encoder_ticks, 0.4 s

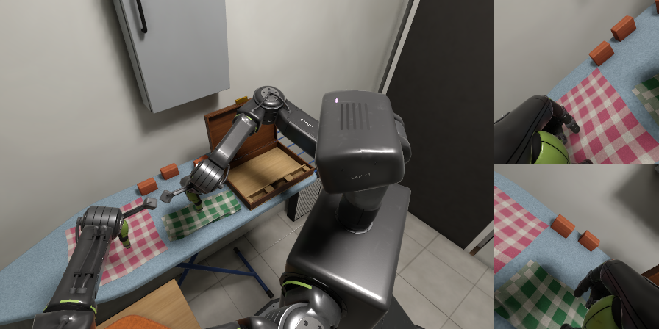R joints 107 13 -99 107 -107 98 -62, 452 -11 972, -1 0 -100, 90 -44 -1, 24, tips 15 20 124, 15 74 125, 6 44 74, -10 40 66, -22 39 59. L joints 115 47 -116 101 86 -48 33, 547 179 971, 0 1 -100, -90 43 1, 24, tips 15 -20 124, 15 -74 126, 7 -44 74, -10 -40 66, -21 -39 59. Torso joints 361. Base. Camera 36 372 1626, 38 -64 -67, -87 -50 -1
3270,2192,918,3267,826,3164,1345,24,15,20,124,15,74,125,6,44,74,-10,40,66,-22,39,59,3358,2582,729,3198,3023,1505,2419,24,15,-20,124,15,-74,126,7,-44,74,-10,-40,66,-21,-39,59,361,0,0,2048

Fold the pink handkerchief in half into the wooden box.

3260,2031,941,2978,822,3147,1222,24,15,20,124,14,74,125,6,44,73,-10,40,66,-22,39,59,3316,2592,781,2973,3198,1474,2105,24,15,-20,124,15,-74,126,7,-44,73,-10,-40,66,-21,-40,59,361,0,0,2048
